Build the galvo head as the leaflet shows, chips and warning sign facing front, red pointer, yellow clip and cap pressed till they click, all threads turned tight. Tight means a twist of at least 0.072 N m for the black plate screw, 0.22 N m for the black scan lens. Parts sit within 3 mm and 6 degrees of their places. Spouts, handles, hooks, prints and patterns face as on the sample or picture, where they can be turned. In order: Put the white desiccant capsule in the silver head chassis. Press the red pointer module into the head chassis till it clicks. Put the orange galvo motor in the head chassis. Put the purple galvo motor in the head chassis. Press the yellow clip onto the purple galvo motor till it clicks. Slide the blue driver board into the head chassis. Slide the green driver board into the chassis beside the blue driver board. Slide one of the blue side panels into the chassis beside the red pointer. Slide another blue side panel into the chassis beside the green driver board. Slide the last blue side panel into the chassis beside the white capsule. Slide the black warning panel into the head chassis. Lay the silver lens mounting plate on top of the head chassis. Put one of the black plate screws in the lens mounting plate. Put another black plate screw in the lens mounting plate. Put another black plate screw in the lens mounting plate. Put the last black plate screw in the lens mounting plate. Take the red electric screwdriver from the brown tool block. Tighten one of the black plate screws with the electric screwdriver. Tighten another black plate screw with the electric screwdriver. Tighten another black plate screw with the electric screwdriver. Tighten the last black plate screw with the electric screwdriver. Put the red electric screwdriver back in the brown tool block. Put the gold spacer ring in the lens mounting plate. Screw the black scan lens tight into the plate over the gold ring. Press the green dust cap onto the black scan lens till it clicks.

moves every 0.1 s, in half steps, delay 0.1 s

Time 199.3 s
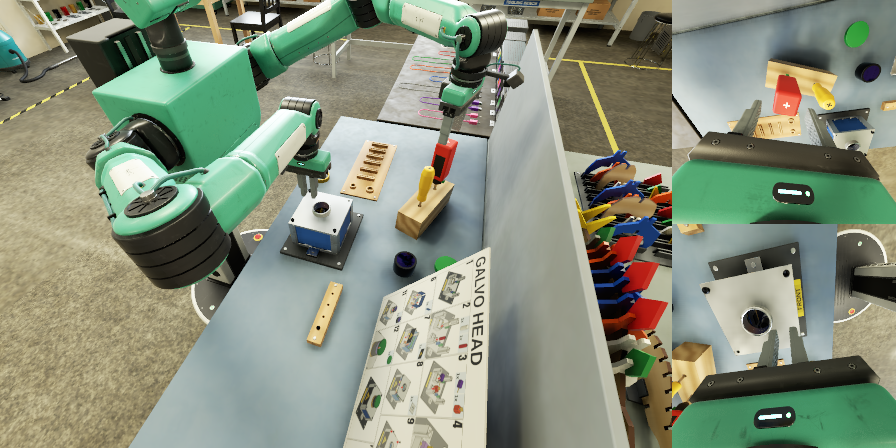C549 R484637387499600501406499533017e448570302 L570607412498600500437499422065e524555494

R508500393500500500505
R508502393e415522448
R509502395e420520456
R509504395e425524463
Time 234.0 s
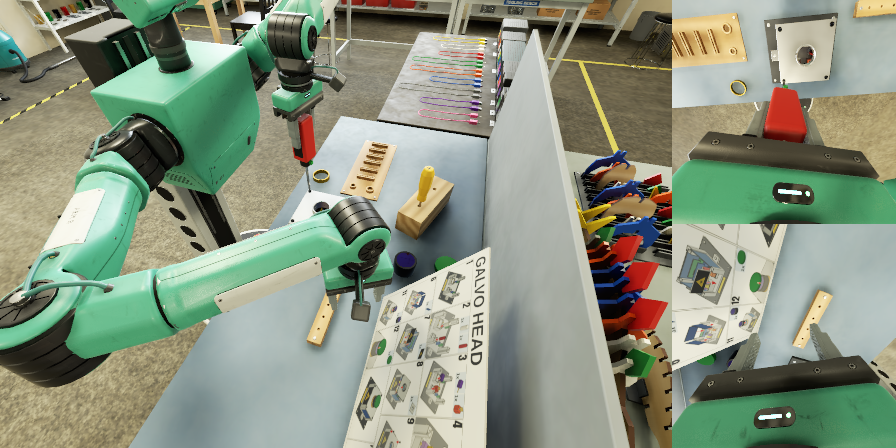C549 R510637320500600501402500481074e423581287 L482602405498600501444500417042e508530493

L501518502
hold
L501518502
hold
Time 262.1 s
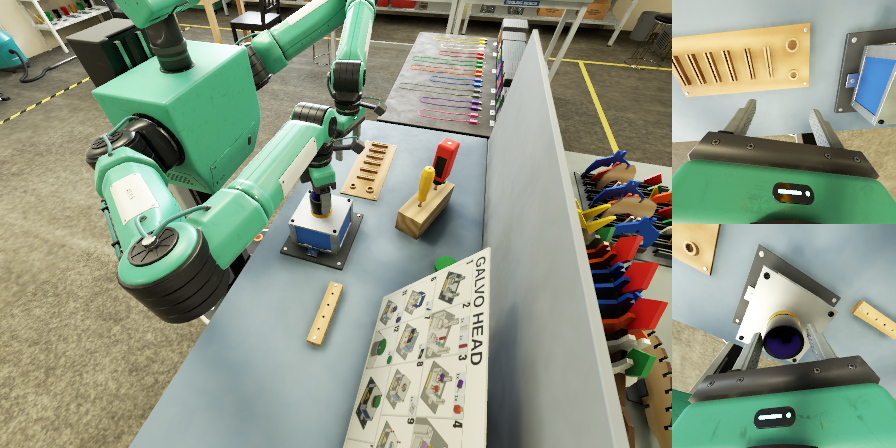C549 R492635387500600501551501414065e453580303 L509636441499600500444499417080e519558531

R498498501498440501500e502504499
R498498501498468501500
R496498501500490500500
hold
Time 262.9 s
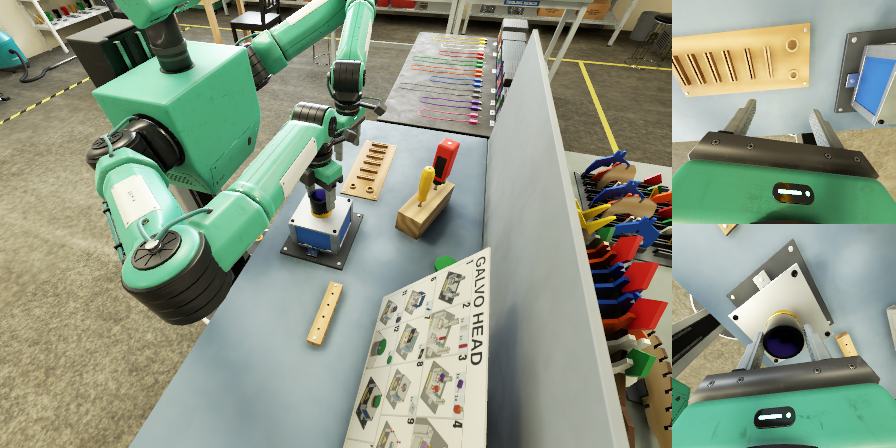C549 R492635387500600501573501432053e453580303 L509636441499600500444499417080e519558531

R499498498500500500490
R499498498500504500490
R499498498500522500490
R499498498500546500500
R499498498500574500500
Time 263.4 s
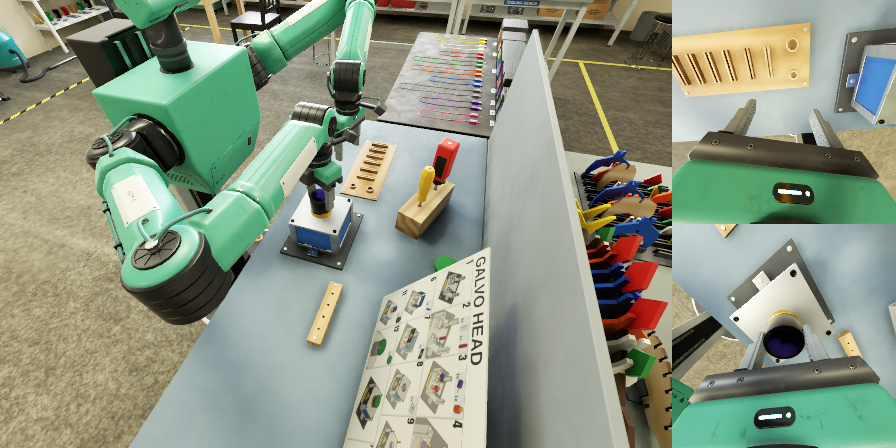C549 R492635387500600501565501424053e453580303 L509636441499600500444499417080e519558531

R499498498500596500500e499486504
R499498498500606500500
R499498498500608500500
R500498500500610500500e499484504
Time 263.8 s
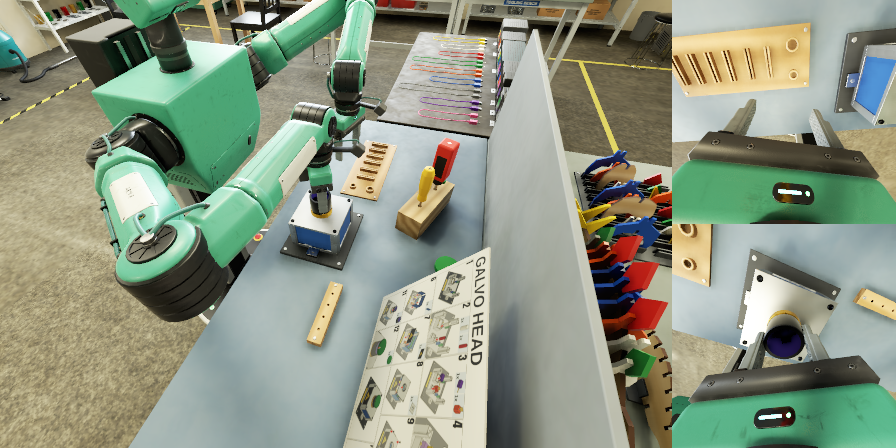C549 R492635387500600501499501400053e452577303 L509636441499600500444499417080e519558531

R500498500500608500500
R500498500500608500500e497480503
R500498500500608500500
R500498500500608500500
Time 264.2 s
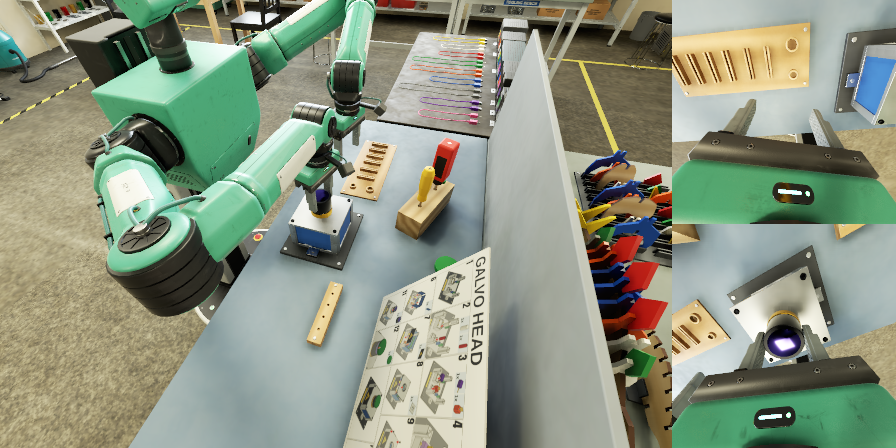C549 R492635387500600501427501431053e452573304 L509636441499600500443499418080e519558531

R500498500500608500500e500484506
R500498500500608500500
R500498500500608500500e498480505
R500498500500608500500
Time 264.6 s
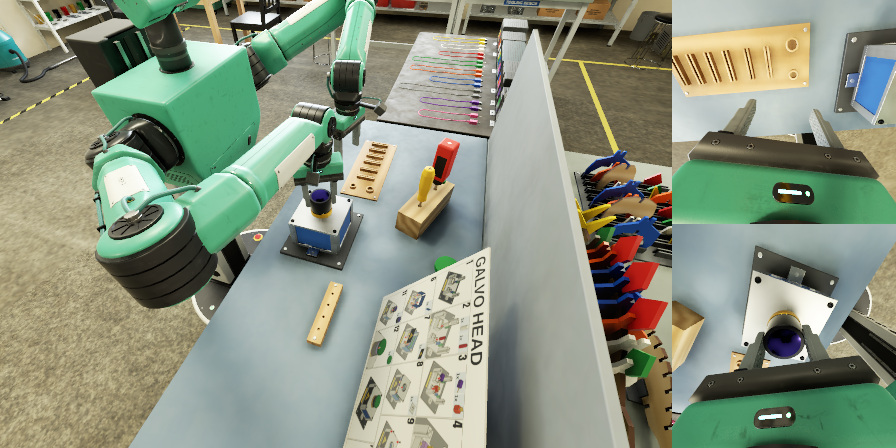C549 R492635387500600501400500504053e451569305 L509636441499600500444499417080e519558531

R500498500500608500500
R500498500500608500500e498478507
R502498499500608500500
R502498499500608500500
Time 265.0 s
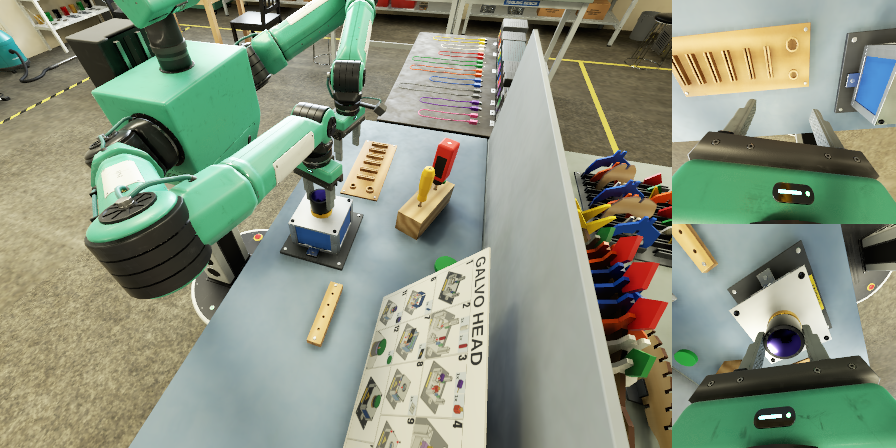C549 R491635387500600501442499581053e450565306 L509636441499600500444499417080e519558531

R502498499500608500500e496478508
R502498499500608500500
R502498499500608500500
R502498499500608500500e497476510
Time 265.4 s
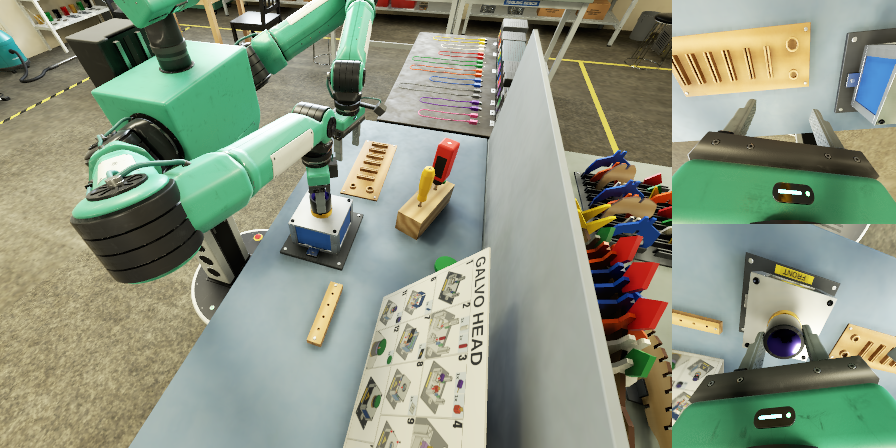C549 R491635387500600501508499600053e449560307 L509636441499600500444499417080e519558531

R503498497500608500500
R503498497500608500500
R503498497500608500500e496474512
R503498497500608500500
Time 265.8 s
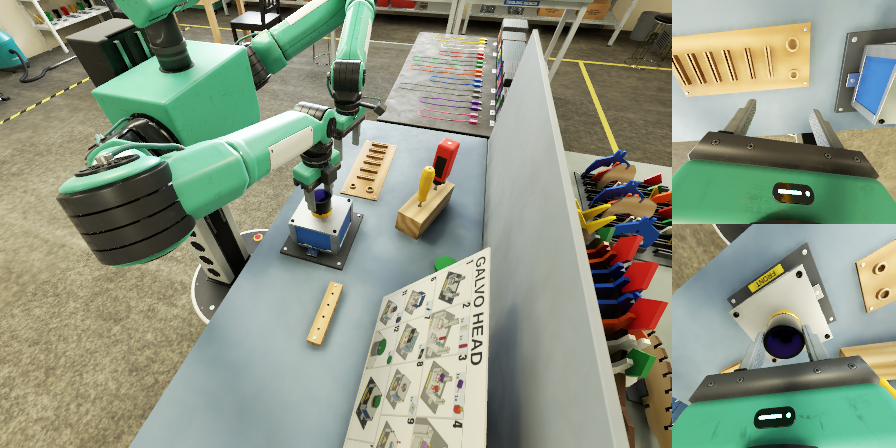C549 R491635388500600501583500555053e448554309 L509636441499600500444499417080e519558531

R503498497499604498500
R501498496499586498500
R501498496499562498500
R501498496499534498500
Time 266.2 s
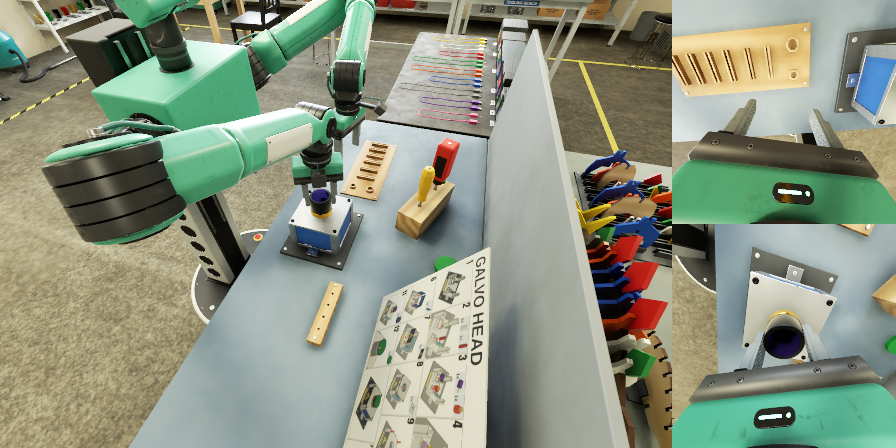C549 R491636388500600501600500496053e447550311 L509636441499600500444499417080e519558531

hold
hold
R501498496499502498512
hold
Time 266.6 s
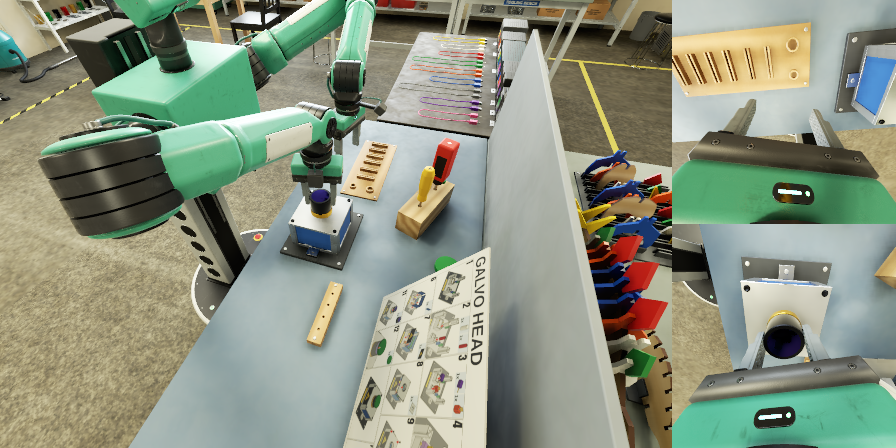C549 R491636388500600501600500491053e447550311 L509636441499600500444499417080e519558531

R499498498500500500500
hold
R498498501500496500500
R498498501499478498500e503502501
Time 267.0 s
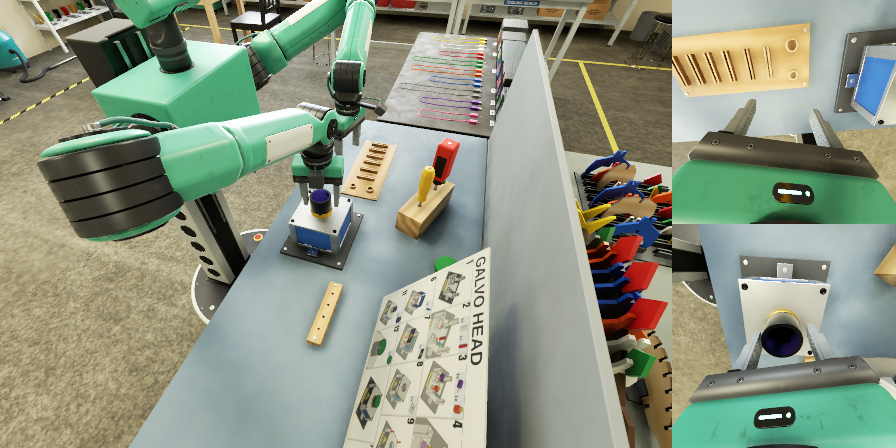C549 R492635387500600501600500491065e447550311 L509636441499600500443499417080e519558531

R498500501499454498500
R496500501500426500500
R498498501500406500500
R498498501500396500500e507526489
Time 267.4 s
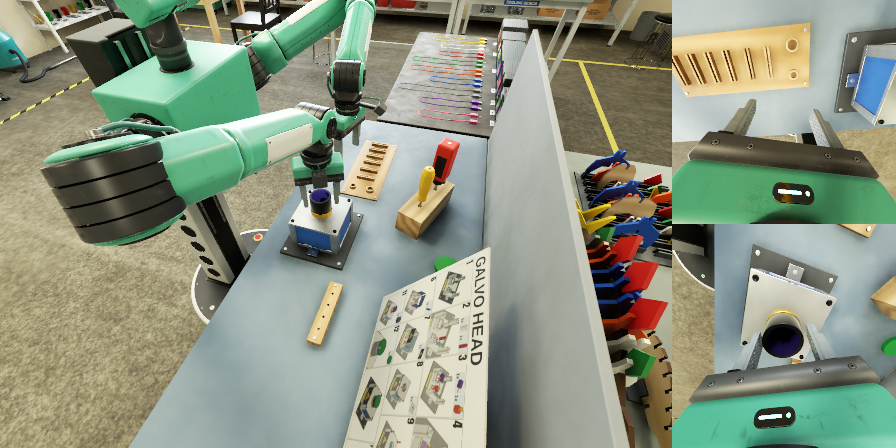C549 R492636387500600501595500532065e448554309 L509636441499600500444499417080e519558531

R498500501500394500500
R498498501500394500500
R498500501500392500500e508528493
R498500501500394500500
